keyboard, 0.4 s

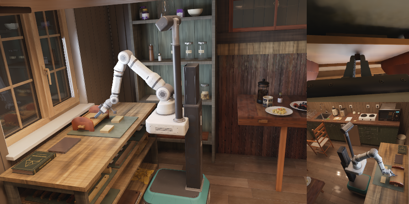R -535 759 2054, -76 65 1, -3 -1 -100, 11. Base. Camera 839, -2 31 95, 100 7 0

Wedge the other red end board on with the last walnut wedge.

> d1 r15 w1 x11
